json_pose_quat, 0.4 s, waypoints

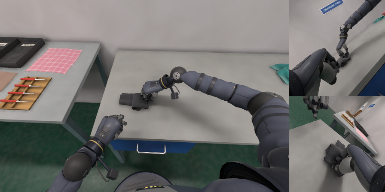R 514 -113 825, 4 16 -99, 25 96 16, 3, tips 15 33 125, 20 50 125, 4 52 126, -13 48 122, -28 49 109. L 374 20 877, 49 -41 -77, -59 49 -64, 0, tips 21 -44 80, 18 -48 125, 6 -43 75, -10 -40 66, -22 -38 60. Base. Head -12 52. Camera 124 -15 1376, 60 -13 -79, -21 -98 0
{"right": {"position": [0.514, -0.113, 0.825], "rotation": [0.009, 0.125, 0.989, 0.080], "gripper": 0.003, "thumb": [0.015, 0.033, 0.125], "index": [0.020, 0.050, 0.125], "middle": [0.004, 0.052, 0.126], "ring": [-0.013, 0.048, 0.122], "little": [-0.028, 0.049, 0.109]}, "left": {"position": [0.374, 0.020, 0.877], "rotation": [0.144, -0.401, 0.850, -0.310], "gripper": 0.000, "thumb": [0.021, -0.044, 0.080], "index": [0.018, -0.048, 0.125], "middle": [0.006, -0.043, 0.075], "ring": [-0.010, -0.040, 0.066], "little": [-0.022, -0.038, 0.060]}, "base": [0.000, 0.000, 0.000], "head": [-0.209, 0.907]}

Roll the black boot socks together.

{"right": {"position": [0.504, -0.151, 0.839], "rotation": [0.002, 0.126, 0.991, 0.040], "gripper": 0.000, "thumb": [0.017, 0.053, 0.118], "index": [0.020, 0.040, 0.121], "middle": [0.005, 0.046, 0.123], "ring": [-0.013, 0.047, 0.122]}, "left": {"position": [0.374, 0.019, 0.877], "thumb": [0.021, -0.045, 0.080], "index": [0.017, -0.048, 0.124], "middle": [0.006, -0.043, 0.074], "little": [-0.023, -0.038, 0.060]}, "head": [-0.207, 0.906]}
